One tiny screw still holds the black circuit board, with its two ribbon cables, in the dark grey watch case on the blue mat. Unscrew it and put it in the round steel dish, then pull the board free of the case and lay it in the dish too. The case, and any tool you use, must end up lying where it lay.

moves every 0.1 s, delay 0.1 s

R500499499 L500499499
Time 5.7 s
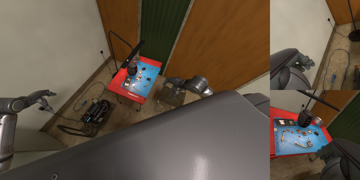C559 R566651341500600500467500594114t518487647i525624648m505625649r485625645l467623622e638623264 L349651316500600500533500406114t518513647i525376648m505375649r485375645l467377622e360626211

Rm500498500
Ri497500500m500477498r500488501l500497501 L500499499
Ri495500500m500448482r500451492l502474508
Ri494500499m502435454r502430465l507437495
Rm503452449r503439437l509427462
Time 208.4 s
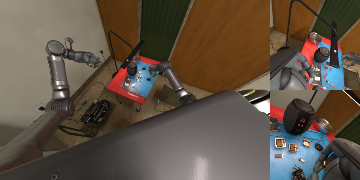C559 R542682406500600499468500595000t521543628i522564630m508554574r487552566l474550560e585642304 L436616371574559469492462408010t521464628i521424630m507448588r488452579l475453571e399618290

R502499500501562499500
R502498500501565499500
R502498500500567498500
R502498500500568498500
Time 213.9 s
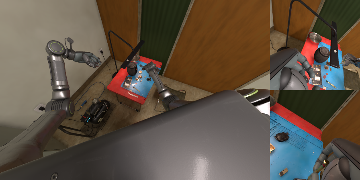C559 R543686408500600500549500587000t521543628i522565630m508554574r487552566l474550560e566645306 L436616371574559469492462408010t521464628i521424630m507448588r488452579l475453571e399618290

R498501499500457501500
R499501499500457500500
R499501499501457501500
R499501499501458501500
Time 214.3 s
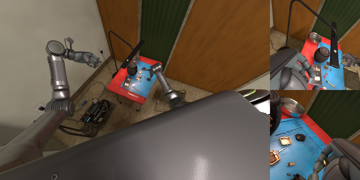C559 R542686408500600500512500599000t521543628i522565630m508554574r487552566l474550560e574645304 L436616371574559469492462408010t521464628i521424630m507448588r488452579l475453571e399618290

R499501498501458501500
R499501499500458501500
R499501499500458501500
R499501499500458501500
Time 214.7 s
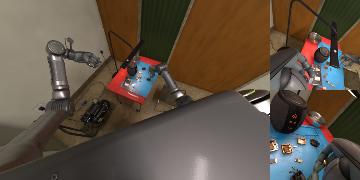C559 R542686408501600500468500595000t521543628i522565630m508554574r487552566l474550560e584642306 L436616371574559469492462408010t521464628i521424630m507448588r488452579l475453571e399618290

R499501498500458501500
R499501498500458501500
R499501498500457501500
R499501498500457501500
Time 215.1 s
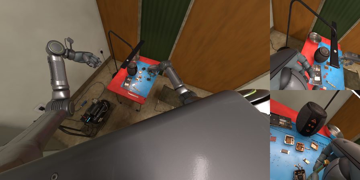C559 R541686408501600500430500572000t521543628i522565630m508554574r487552566l474550560e589637312 L436616371574559469492462408010t521464628i521424630m507448588r488452579l475453571e399618290

R499500497500457501500
R500500497500458501500
R500501497500458501500
R499501497500458501500
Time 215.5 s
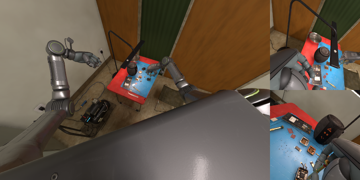C559 R541686407500600500404500529000t521543628i522565630m508554574r487552566l474550560e588629324 L436616371574559469492462408010t521464628i521424630m507448588r488452579l475453571e399618290

R499500497500457501500
R500500497499457501500
R500500497499457500500
R500500497499463500500
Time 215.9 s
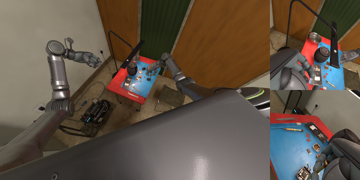C559 R541686407500600501400500490000t521543628i522565630m508554574r487552566l474550560e583624332 L436616371574559469492462408010t521464628i521424630m507448588r488452579l475453571e399618290

R499500497499475500500
hold
hold
R500500498500498500500
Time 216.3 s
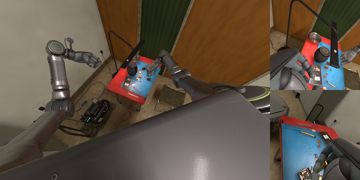C559 R541686406499600500409499459000t521543628i522565630m508554574r487552566l474550560e575616341 L436616371574559469492462408010t521464628i521424630m507448588r488452579l475453571e399618290

hold
hold
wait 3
R500500499
R500499499
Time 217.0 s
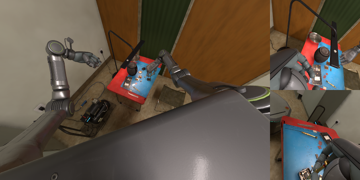C559 R541686406499600500409499458000t521543628i522565630m508554574r487552566l474550560e575616341 L436616370574559469492462408010t521464628i521424630m507448588r488452579l475453571e399618290

hold
R500497499
R500495499
R500493499500501500500
R500489499500508500500t501507497i501493496
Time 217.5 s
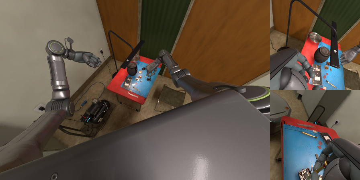C559 R541686406499600500409499458000t521543628i522564630m508554574r487552566l474550560e575616341 L436616370574559469492462408010t521464628i521424630m507448588r488452579l475453571e399618289

R500486499500516500500t501505498i501495497
R501488498500528500500
R501492498500537500500
R501496498500545500500t501506497i501494497
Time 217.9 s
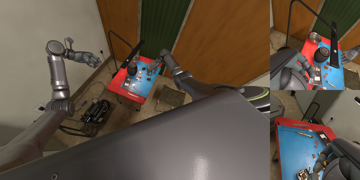C559 R541682406500600500403500475000t521543628i522565630m508554574r487552566l474550560e582621334 L436616370574559469492462408010t521464628i521424630m507448588r488452579l475453571e399618289

R501498499501550501500t501507497i501493496
R501498498501552501500t501508496
R502498498501552501500t501509496i502491495
R501498499501551501500t501510495i502490494
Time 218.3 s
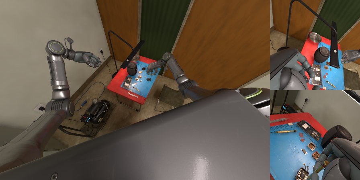C559 R542682406500600499404501527000t521543628i522565630m508554574r487552566l474550560e591630321 L436616370574559469492462408010t521464628i521424630m507448588r488452579l475453571e399618289

R501498499501551501500
R501498499502551501500
R501498499502551500500
R501498499501551500500
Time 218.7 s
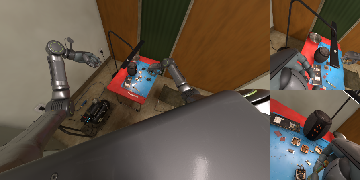C559 R542682406500600499426500568000t521543628i522564630m508554574r487552566l474550560e592636312 L436616371574559469492462408010t521464628i521424630m507448588r488452579l475453571e399618290

R501498500501553500500
R501498500501555499500
R502499500501558499500
R502498500501561499500
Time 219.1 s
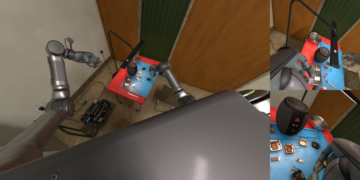C559 R542682406499600500480500598000t521543628i522564630m508554574r487552566l474550560e582643303 L436616371574559469492462408010t521464628i521424630m507448588r488452579l475453571e399618290

R502498500500564499500
R502498500500566499500
R502498500500568498500
R502498499500568498500
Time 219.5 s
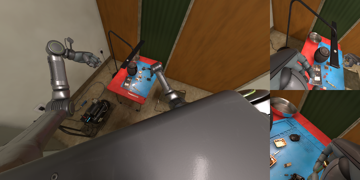C559 R544682406498600500545501589000t521543628i522564630m508554574r487552566l474550560e566645306 L436616371574559469492462408010t521464628i521424630m507448588r488452579l475453571e399618290

R501498499499568498500
R501497499499565498500
R501497499499557498500
R501497499499544498500
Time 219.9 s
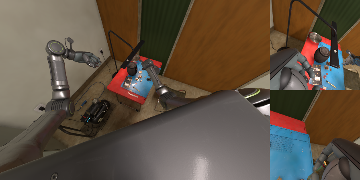C559 R544683406498600501589502546000t521543628i522564630m508554574r487552566l474550560e556641314 L436616371574559469492462408010t521464628i521424630m507448588r488452579l475453571e399618290

R501497499499528498500
R501497499
hold
Rt501507497i501493496
